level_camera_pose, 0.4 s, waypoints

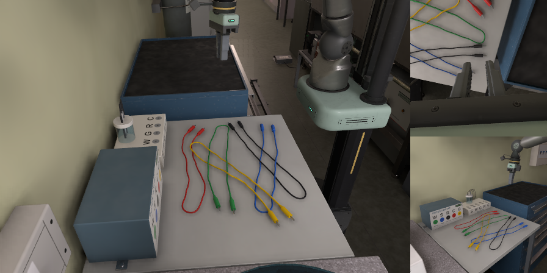R 40 328 903, -4 99 -9, -34 7 94, 20. Camera 587, -2 57 82, 100 3 0
R510582476496599491466507594020

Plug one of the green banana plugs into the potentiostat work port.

R506595448493597476430513571020
